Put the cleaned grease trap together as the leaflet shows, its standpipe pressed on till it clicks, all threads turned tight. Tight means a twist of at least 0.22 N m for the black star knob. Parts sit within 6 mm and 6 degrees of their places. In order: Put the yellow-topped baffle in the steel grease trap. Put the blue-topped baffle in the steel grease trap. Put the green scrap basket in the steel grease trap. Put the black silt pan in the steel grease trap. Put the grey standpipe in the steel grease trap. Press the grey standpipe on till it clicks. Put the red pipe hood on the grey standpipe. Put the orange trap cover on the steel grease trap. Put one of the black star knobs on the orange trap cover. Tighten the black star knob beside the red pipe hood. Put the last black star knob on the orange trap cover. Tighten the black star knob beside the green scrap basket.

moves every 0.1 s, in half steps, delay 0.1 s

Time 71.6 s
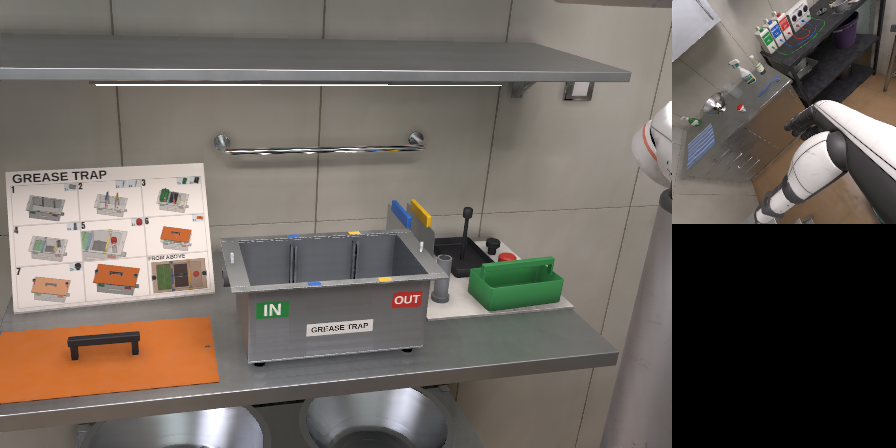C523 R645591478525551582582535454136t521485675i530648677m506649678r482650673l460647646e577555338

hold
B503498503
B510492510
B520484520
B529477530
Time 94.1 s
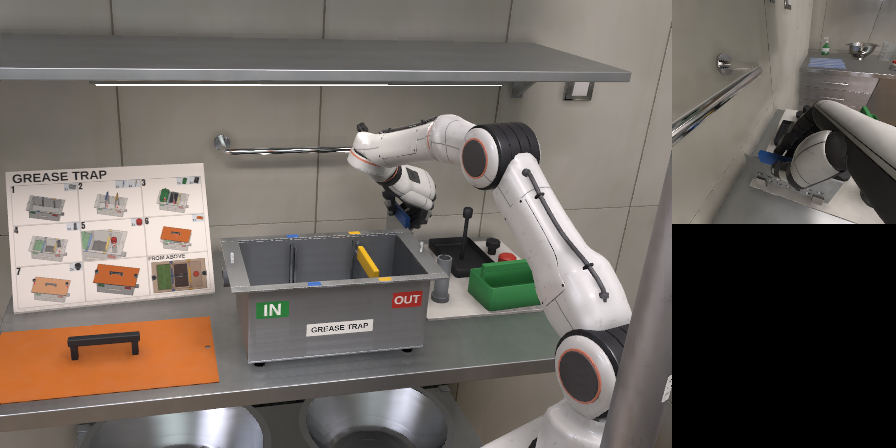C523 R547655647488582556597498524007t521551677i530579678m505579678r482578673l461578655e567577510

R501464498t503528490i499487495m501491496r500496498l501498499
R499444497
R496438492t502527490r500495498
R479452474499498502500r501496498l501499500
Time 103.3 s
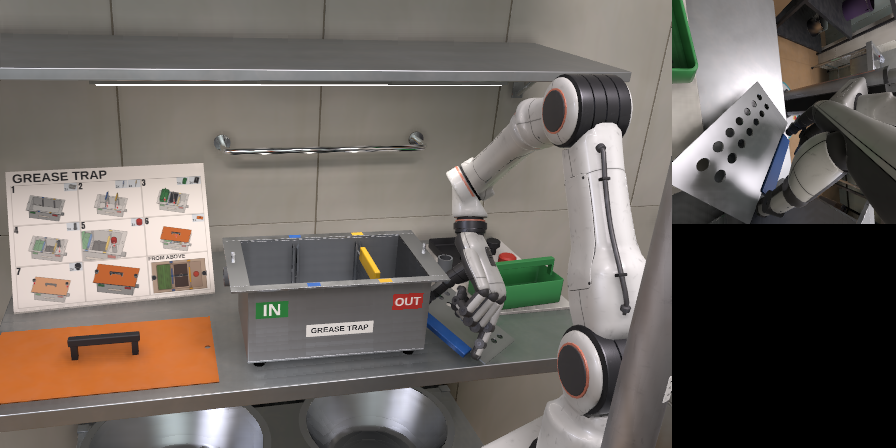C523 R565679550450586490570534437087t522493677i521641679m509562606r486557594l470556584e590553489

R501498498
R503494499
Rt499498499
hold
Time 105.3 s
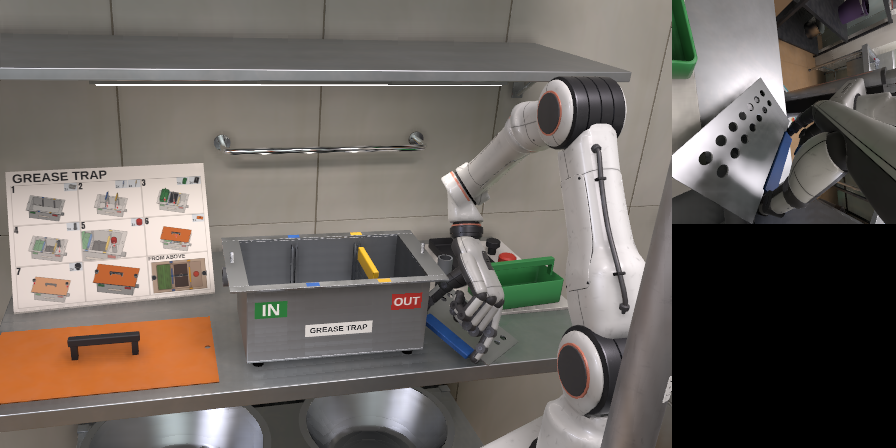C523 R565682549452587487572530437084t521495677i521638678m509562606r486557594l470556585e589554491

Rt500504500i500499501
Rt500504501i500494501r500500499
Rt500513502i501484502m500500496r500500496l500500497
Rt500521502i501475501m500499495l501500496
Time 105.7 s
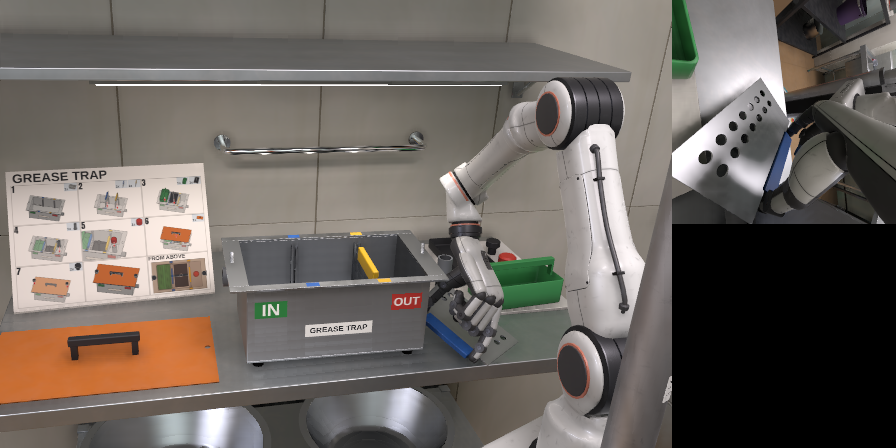C523 R565682549452587487572530437080t522497677i521635678m509562605r486557594l470556584e588555492

Rt500524501i501475501r500500496
Rt501524501m500500495r500500496l501501496
Rm500500495r500500496
Rr500500496l501501497
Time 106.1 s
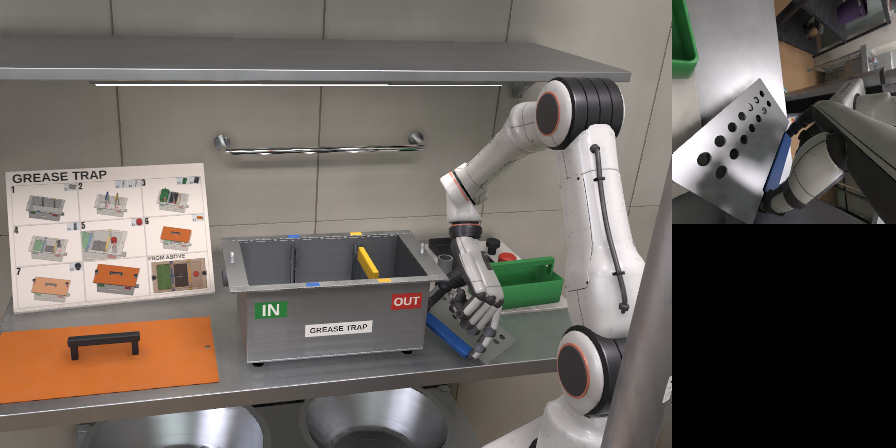C523 R565682549452587487572530437078t521498677i521633678m509561599r486557588l470556579e588555492

Rm500500496r500501496l500501497
Rm500500496r500501496l500501497
hold
Rm500501496r499501496l500501497
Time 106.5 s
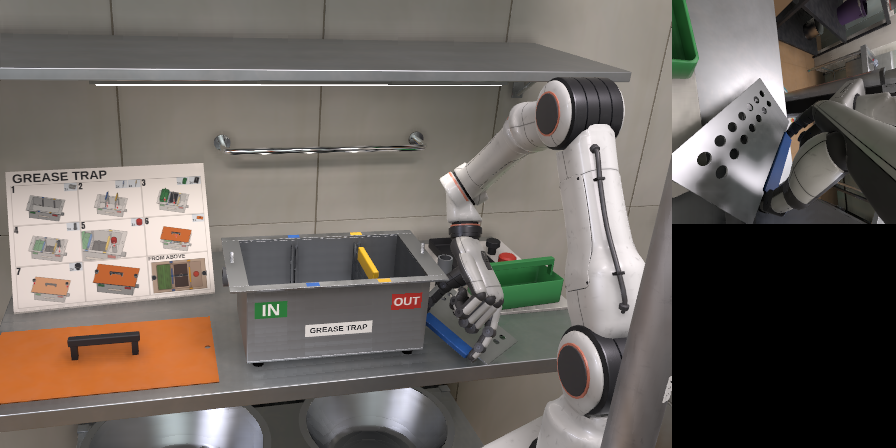C523 R565682549452587487572530437078t521498677i521633678m509561593r486558584l470558575e588555492

hold
hold
R508492498m500502498r500502499l500501499
R516486501
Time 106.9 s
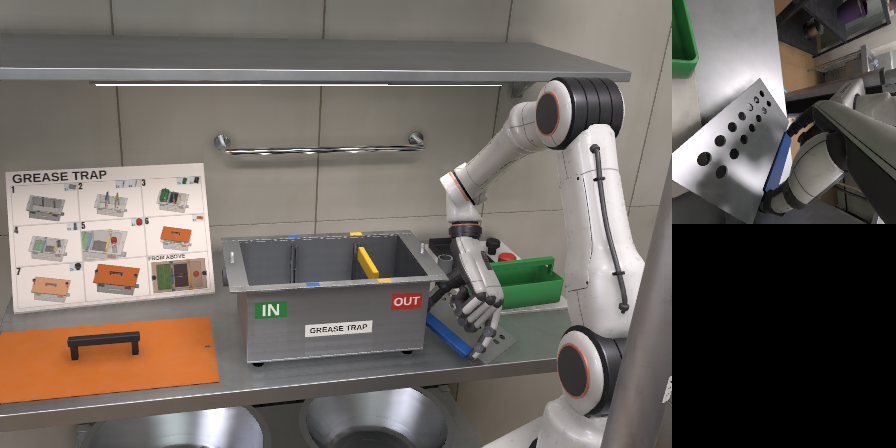C523 R565682549452587487572530437079t521498677i521633678m509562590r486558580l469559573e588555492

R522484503498498499500
R522482503498496499500r499502499
R527480503499494494500
R531478504499492490500
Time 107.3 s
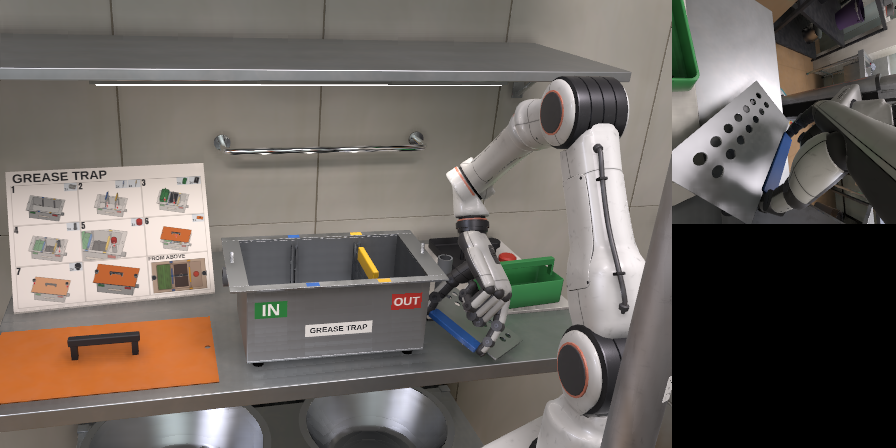C523 R570678549453587485573529438079t522498677i521633678m509564589r486561580l469560572e590554491

R532478507500488486500
R531476508501486481500
R531474508501482477500
R533472508504480472500
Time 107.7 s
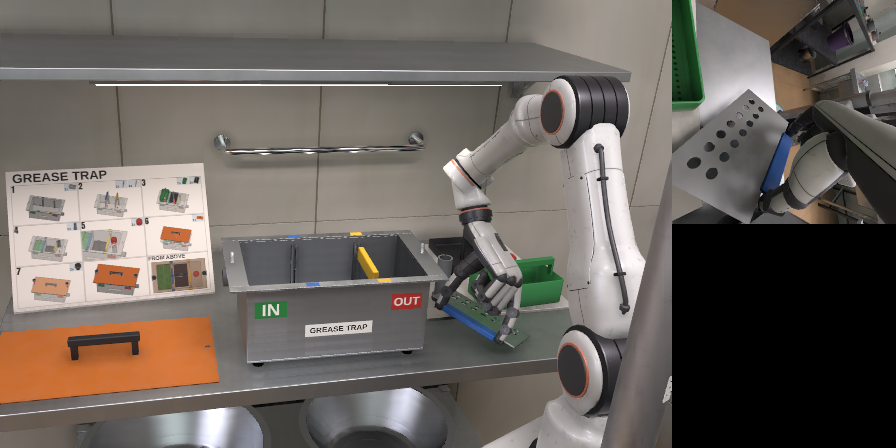C523 R577674551465592481581520445079t522498677i521633678m509564589r485561579l469560572e590554490

R532472509507480471500
R531472508507480471500
R526476508505482474500
R522480507506484477500
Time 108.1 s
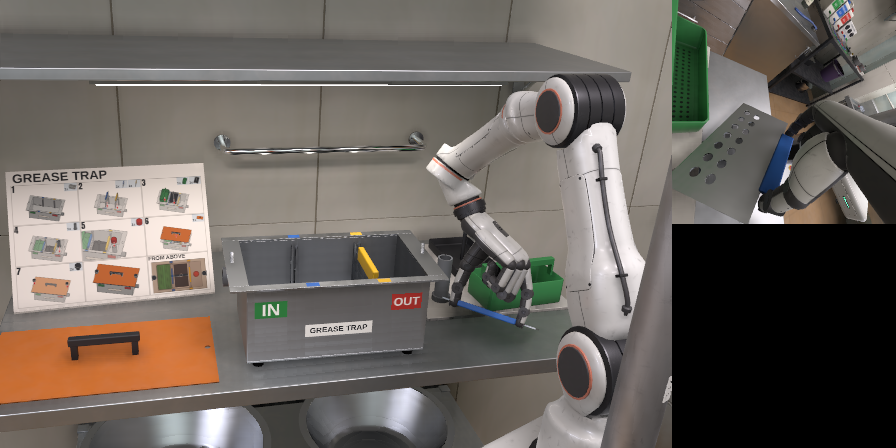C523 R586668553489598481592502460079t522498677i521633678m509564589r485561579l469560572e587553488

R512488503504490486500
hold
Rt499524501
hold
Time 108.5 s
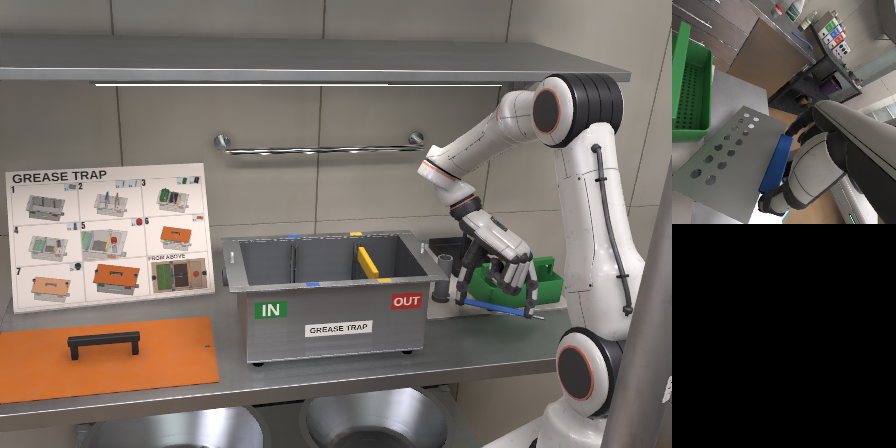C523 R588667554496598482593498464079t522498677i521633678m509564589r485561579l469560572e586552487

hold
hold
R501498498
hold
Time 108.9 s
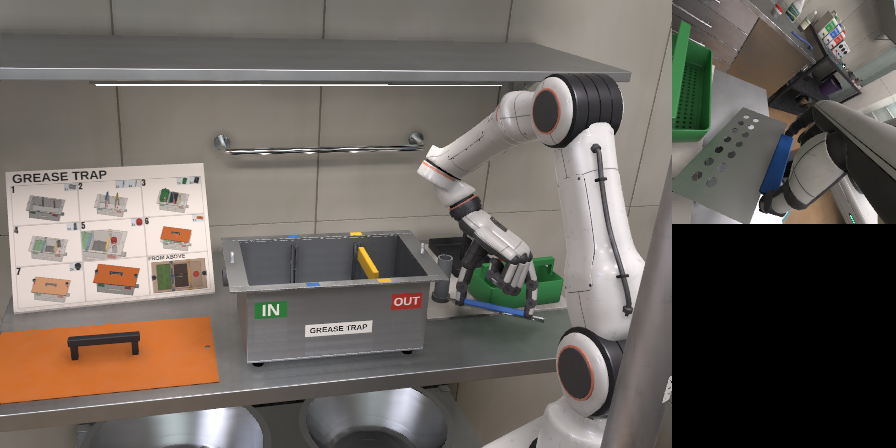C523 R588667554496598482593497464079t520498677i521633678m509564589r485561579l469560572e586552487

Rt502524502
hold
R501498498
hold
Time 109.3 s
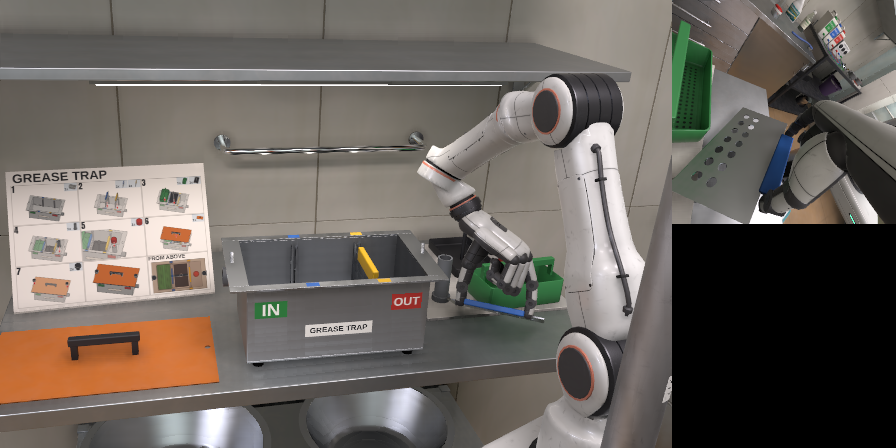C523 R588667554496598482593497464080t521498677i521633678m509564589r485561579l469560572e586553487

R501490498504498498500
R502472497509492497500
R502454497518486495500
R501442498523482494500
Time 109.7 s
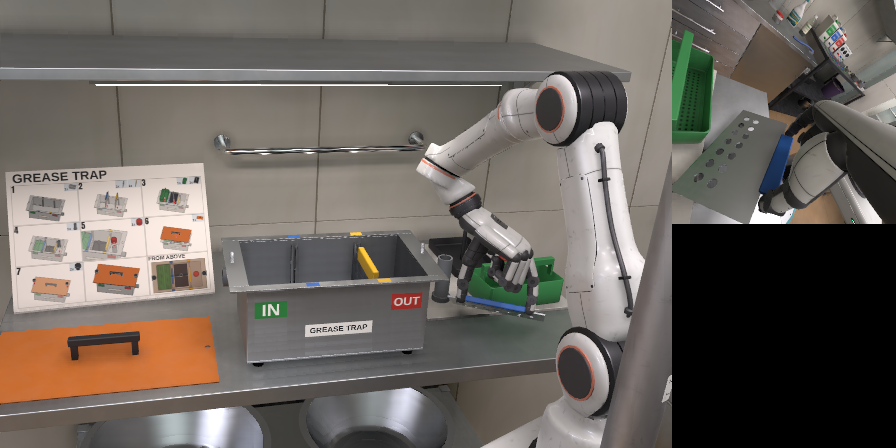C523 R588664554498599486595497468080t521498677i521633678m509564589r485561579l469560572e586551484

R498442499523480494500
R497444498523478494500
R497448498524476497500
R495450497524474497500
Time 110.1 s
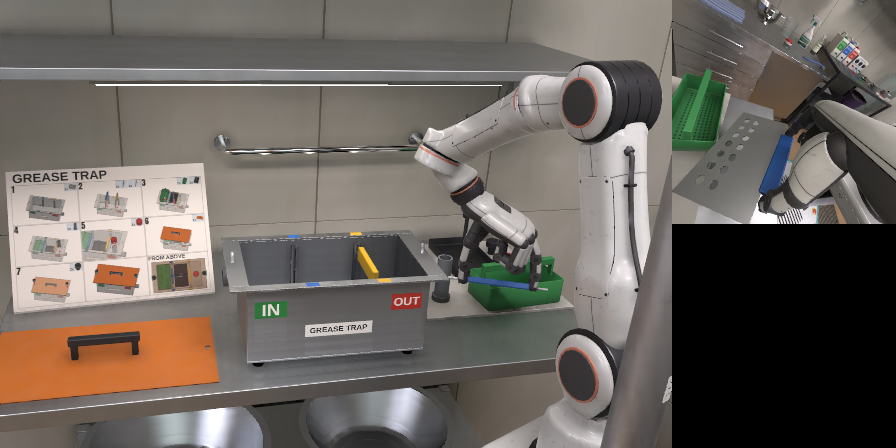C523 R588652555503600504599498483080t521498677i521633678m509564589r485561579l469560572e589545469

R495454497521476497500
R494454498521476497500
R496460499520478499500
R497466498517482499500
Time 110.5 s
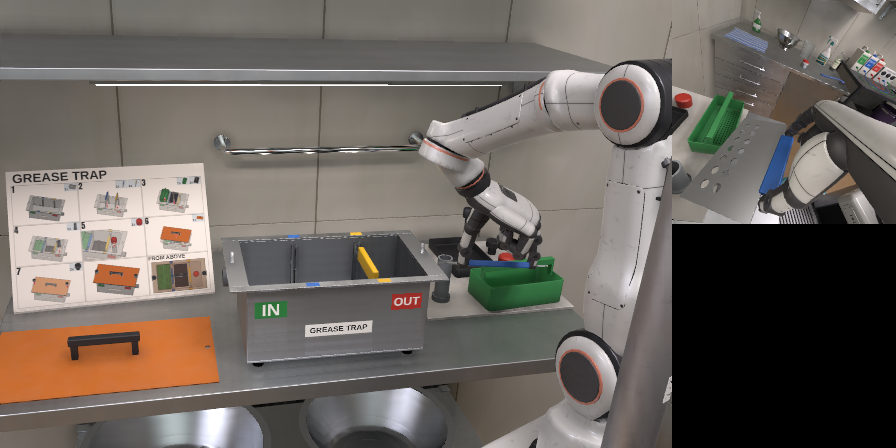C523 R587643556502598521600498502080t521498677i521633678m509564589r485561579l469560572e595542454

R498478499512488501500
R498488499
hold
hold
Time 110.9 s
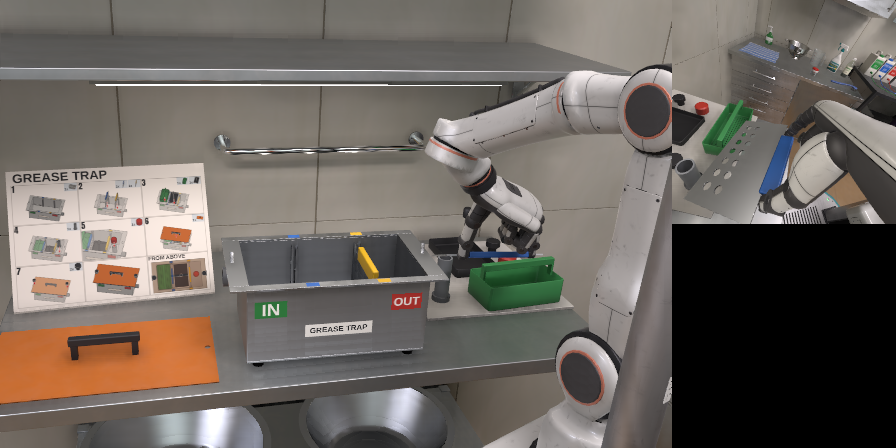C523 R586639556500596527600497509080t521498677i521633678m509564589r485561579l469560572e599542446

hold
hold
hold
R502498501
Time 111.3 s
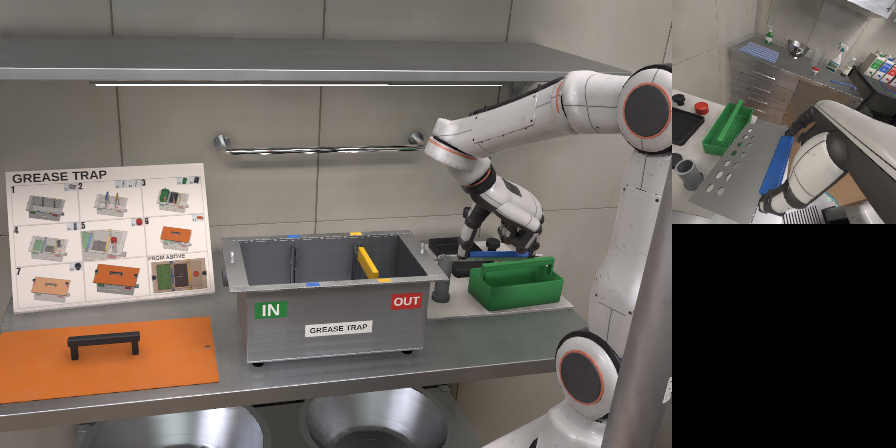C523 R586639556500596527600497509080t521498677i521633678m509564589r485561579l469560572e599542446

hold
hold
hold
R503474499501498498500
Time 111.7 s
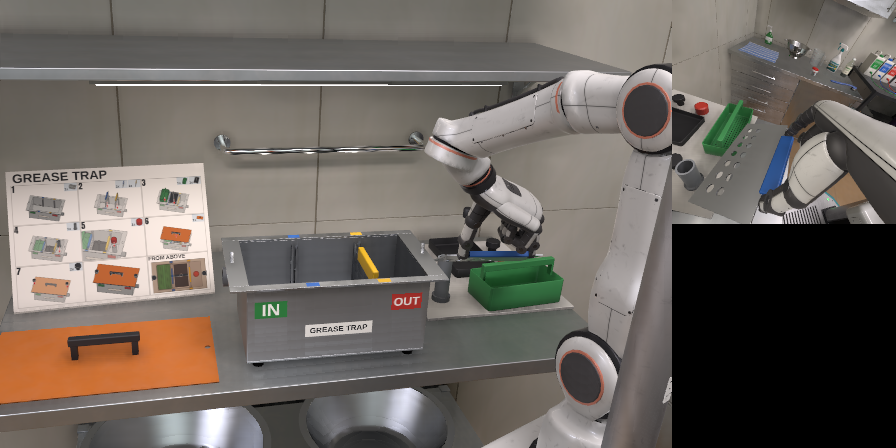C523 R586639556500596527600497509080t521498677i521633678m509564589r485561579l469560572e599542447

R506446499499496497500
R510424499495490497500
R512414501489482495500
R509408501484476494500
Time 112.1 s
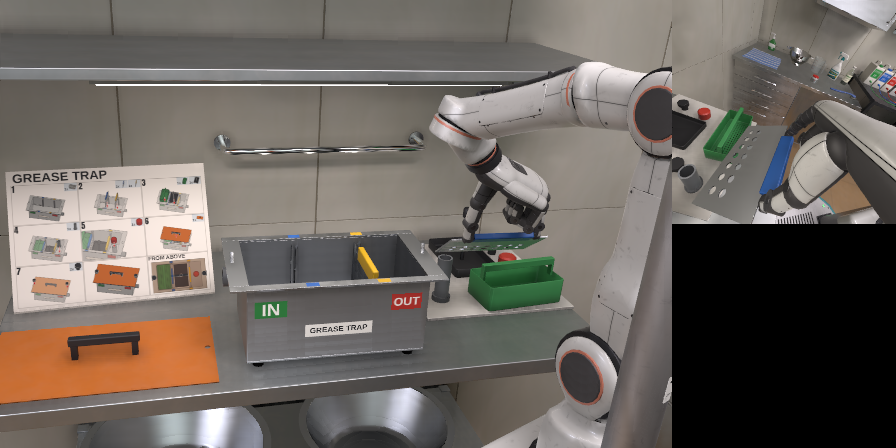C523 R588627556501597524599496515080t521498677i521633678m509564589r485561579l469560572e601542443

R502410501483472493500
R487422501481470492500
R471438500481468492500
R455454503481466492500
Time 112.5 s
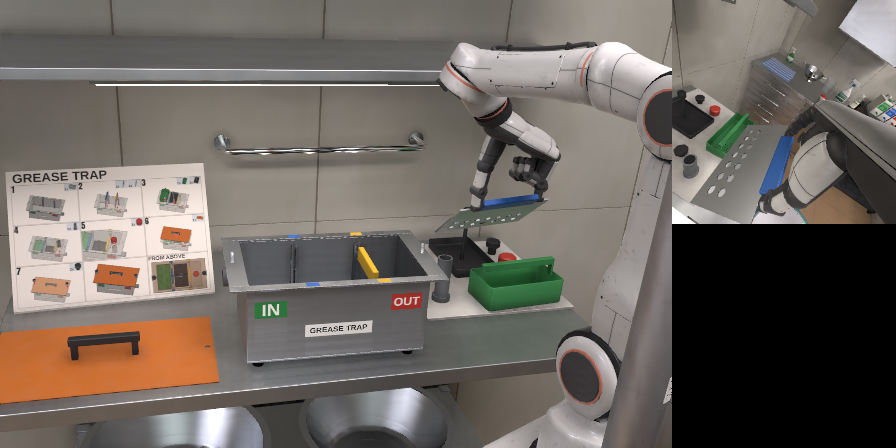C523 R586610556502599510593495536080t521498677i521633678m509564589r485561579l469560572e603542440

R442464504481466492500
R433474503482466491500
R430480504484466492500
R426484503484466492500
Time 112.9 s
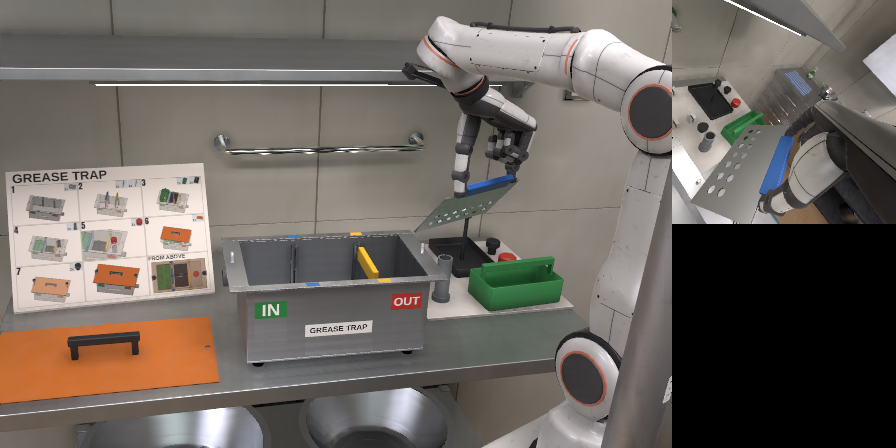C523 R574603556508600497580495559080t521498677i521633678m509564589r485561579l469560572e600542445

R425486501485466490500
R423490499486466488500
R422494498487466487500
R423498497487466487500
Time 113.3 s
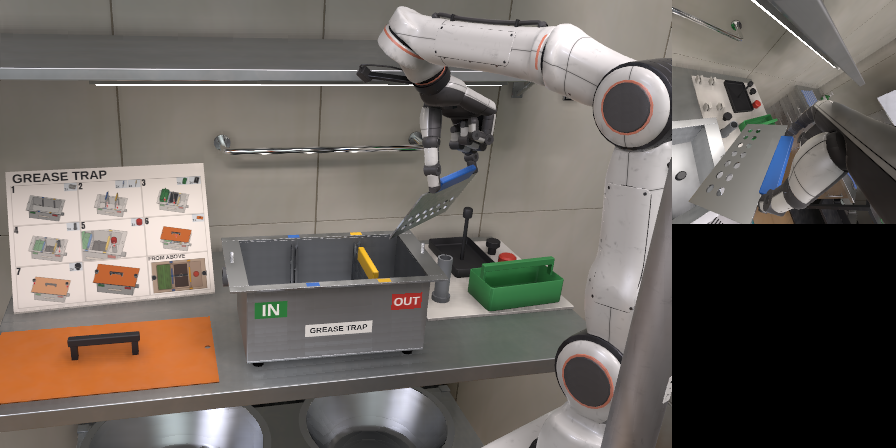C523 R558600556519597489562497578080t521498677i521633678m509564589r485561579l469560572e594542453

R425500493488466485500
R425502493491466484500
R426504492491468484500
R426506489489468483500
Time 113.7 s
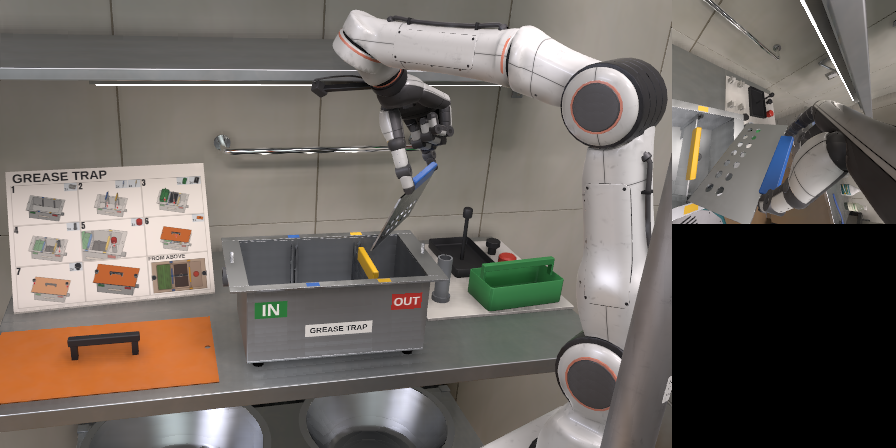C523 R542600555535593487540497592080t521498677i521633678m509564589r485561579l469560572e587543459

R427508490492468483500
R427510490495468482500
R424510488495468482500
R422512487495466482500
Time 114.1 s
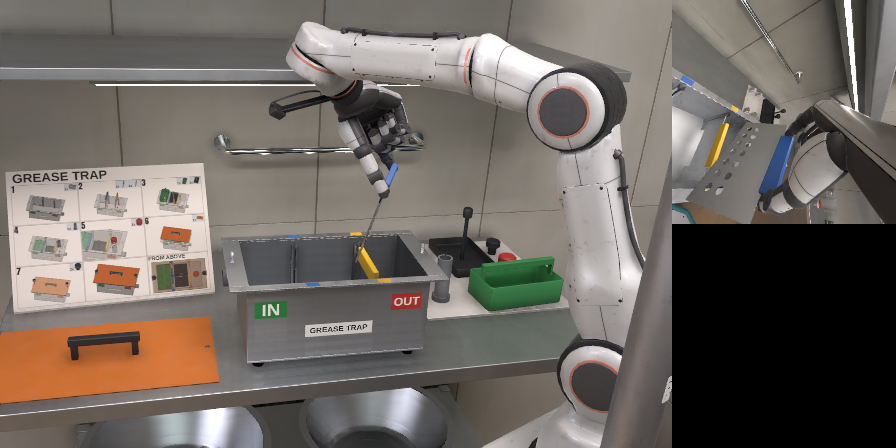C523 R524602553553585493514499599080t522498677i521633678m509564589r485561579l469560572e574547464

R420512487496466481500
R416510489498468482500
R410508491499470483500
R413506497502474487500
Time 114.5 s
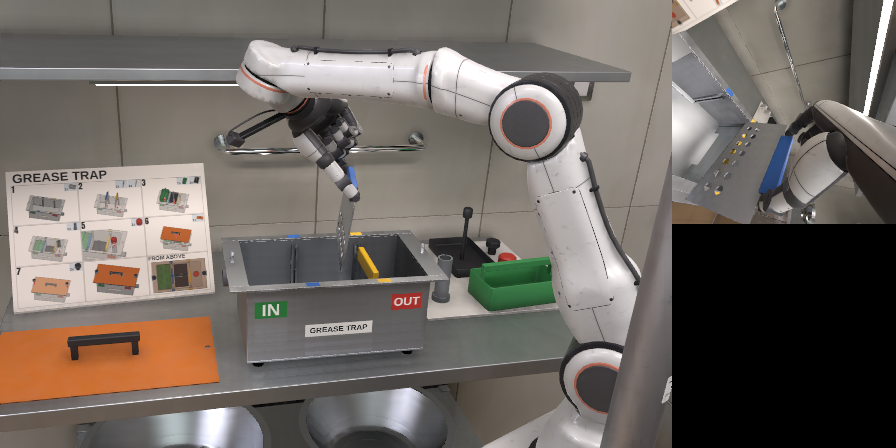C523 R508604551564576504492501600080t522498677i521633678m509564589r485561579l469560572e566550466

R416506504504478491500
R428506510503486495500
R446504512503494499500
R474500509
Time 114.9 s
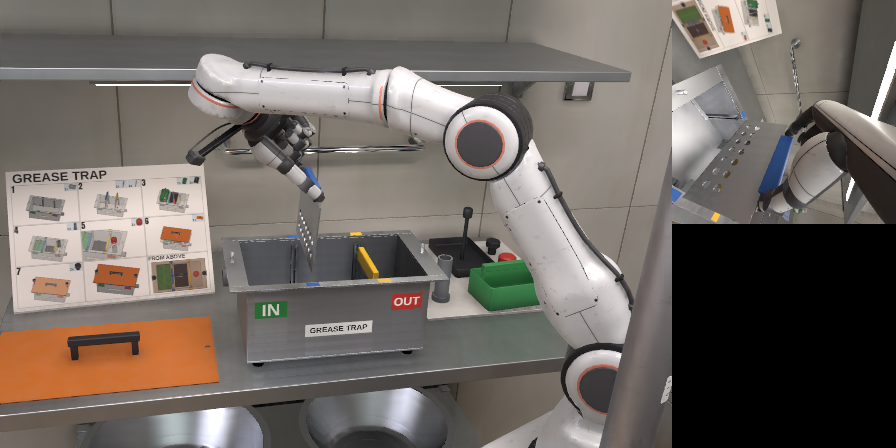C523 R490606553569571514479501598080t522498677i521633678m509564589r485561579l469560572e552558468

R495498504502500504500
hold
hold
hold
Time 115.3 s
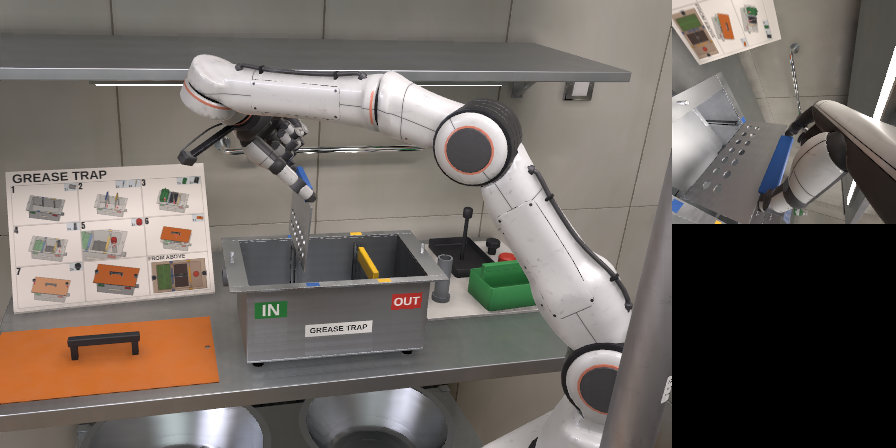C523 R488606554568572515478500598080t522498677i521633678m509564589r485561579l469560572e549561469

hold
R506496499
hold
R504496501
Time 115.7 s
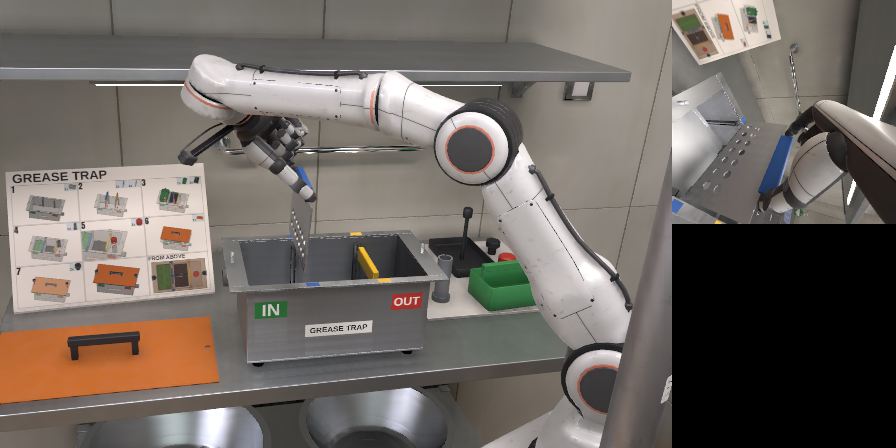C523 R488606554568572515478500598080t522498677i521633678m509564589r485561579l469560572e550560469

Rt499525501i501477501
hold
hold
R503504499501500496500
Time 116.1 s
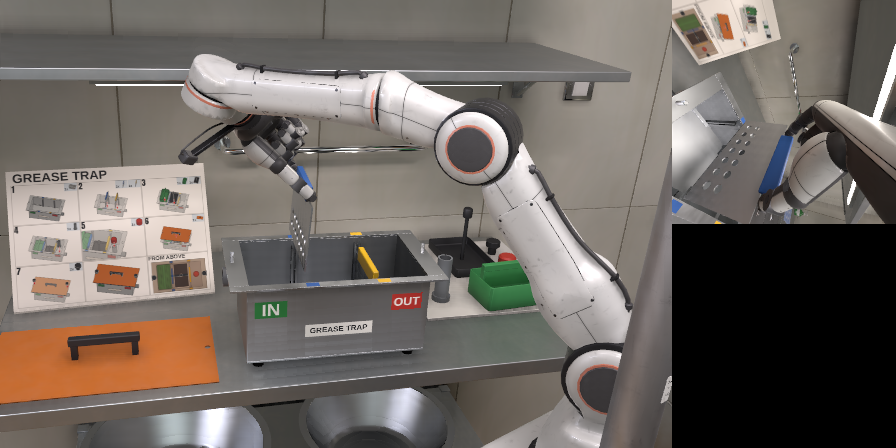C523 R488606554568572515478500598079t522498677i521633678m509564589r485561579l469560572e550560469

R504510501499498490500
R502514501499498490500
R503508502501498491500
R503502499
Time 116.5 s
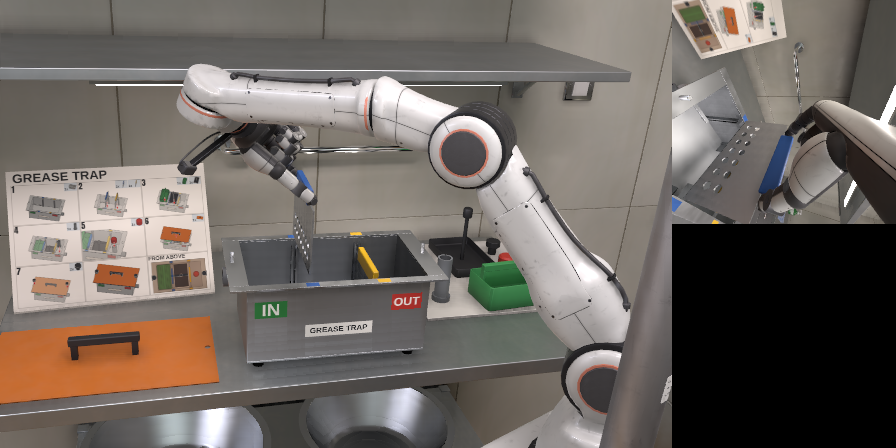C523 R488609554572568516477501597079t522498677i521633678m509564589r485561579l469560572e548562470

R503500499
hold
hold
hold
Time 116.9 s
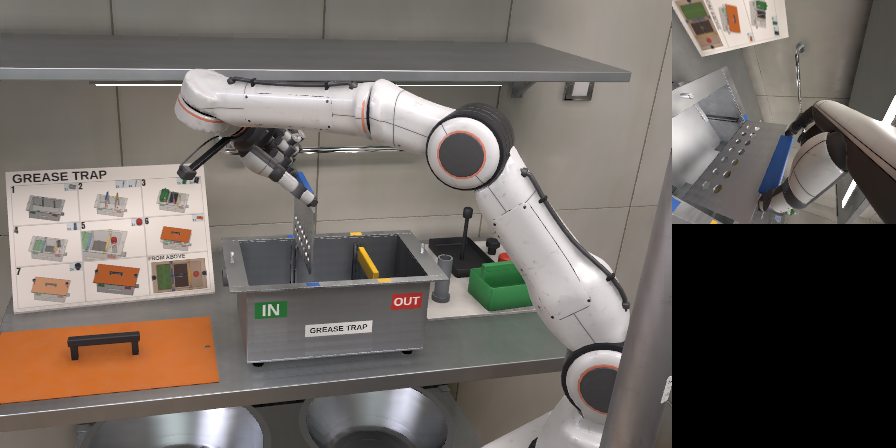C523 R488609555573567516477501597079t522498677i521633678m509564589r485561579l469560572e547562470

R505498496503500502500
R507502493508502503500
R506506492508500503500
R503508495503500502500
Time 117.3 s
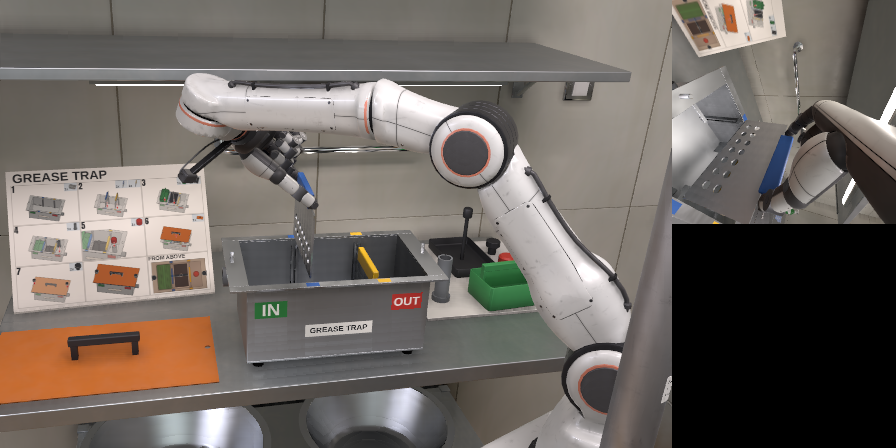C523 R488610554572567519477497597079t522498677i521633678m509564589r485561579l469560572e549561468

R504508498
R504508501
R504508501498500499500
R503508502496500499500
